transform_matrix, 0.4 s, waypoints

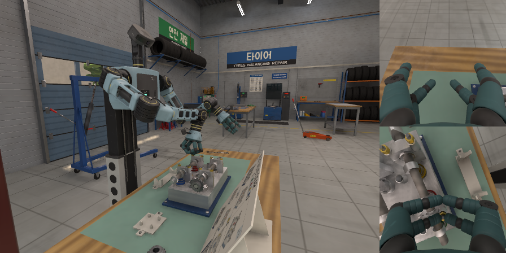R 412 -78 145, -13 -30 -94, -92 39 0, 0, tips 19 -7 108, 19 7 108, -19 10 109, -19 -10 109. L 592 203 245, 70 3 -71, 2 -100 -2, 112, tips 19 66 131, 19 -66 131, -19 -22 132, -19 23 131. Base. Camera 806 -949 463, -40 90 -17, 91 41 -1
right matrix: -0.363 -0.923 -0.131 0.412 -0.871 0.385 -0.304 -0.078 0.331 0.004 -0.944 0.145; gripper: 0.000; thumb: 0.019 -0.007 0.108; index: 0.019 0.007 0.108; middle: -0.019 0.010 0.109; ring: -0.019 -0.010 0.109
left matrix: 0.710 0.024 0.704 0.592 0.004 -1.000 0.030 0.203 0.705 -0.018 -0.709 0.245; gripper: 0.112; thumb: 0.019 0.066 0.131; index: 0.019 -0.066 0.131; middle: -0.019 -0.022 0.132; ring: -0.019 0.023 0.131
base: 0.000 0.000 0.000

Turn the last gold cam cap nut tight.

right matrix: -0.938 -0.056 -0.342 0.398 -0.054 0.998 -0.015 -0.058 0.342 0.004 -0.940 0.145; index: 0.019 0.006 0.108; middle: -0.019 0.006 0.107; ring: -0.019 -0.006 0.107
left matrix: 0.707 0.028 0.707 0.592 0.015 -1.000 0.024 0.204 0.707 -0.006 -0.707 0.245; thumb: 0.019 0.066 0.130
